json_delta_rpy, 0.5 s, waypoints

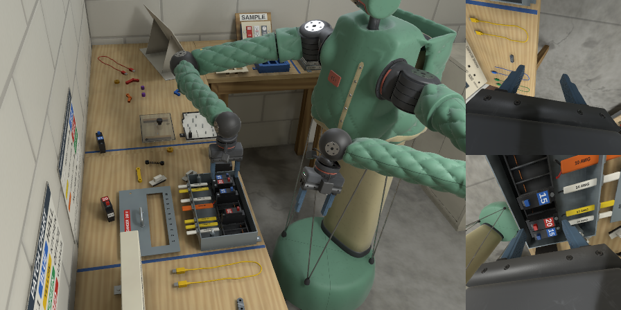R 644 -42 103, 2 1 -100, 91 -41 1, 72. L 614 347 232, 28 6 -96, -85 49 -22, 72. Base. Camera 1388 973 1137, -49 -64 -60, -82 58 5

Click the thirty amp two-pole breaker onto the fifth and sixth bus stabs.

{"right": {"position": {"x": -4.4, "y": -58.1, "z": 90.0}, "rotation": {"roll": 4.8, "pitch": -11.3, "yaw": -10.3}}, "left": {"position": {"x": -2.0, "y": -72.1, "z": -10.0}, "rotation": {"roll": -0.1, "pitch": 0.1, "yaw": 0.1}}}
